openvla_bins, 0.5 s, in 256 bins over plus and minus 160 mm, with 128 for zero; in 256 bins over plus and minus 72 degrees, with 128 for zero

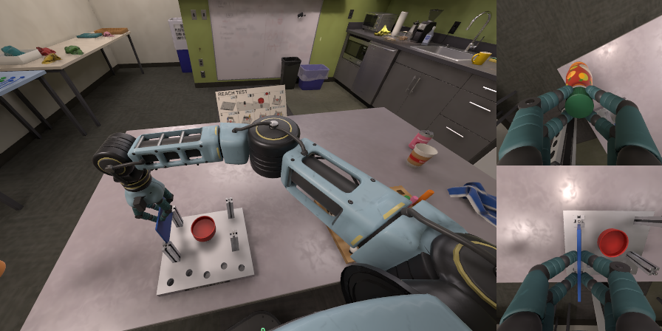R -254 135 511, 1 71 71, 98 -15 13, 0, tips 19 -8 130, 19 8 131, -19 7 131, -19 -8 130. L -611 118 271, 0 71 71, 28 -68 68, 16, tips 19 16 130, 19 -16 130, -19 -13 130, -19 12 130. Base. Camera 1424, 0 -71 -71

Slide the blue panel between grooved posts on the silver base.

128 165 165 128 128 128 1 128 128 128 128 128 128 128 128 128 128 128 128 128 128 128 128 128 128 1 128 128 128 128 128 128 128 128 128 128 128 128 128 128 128
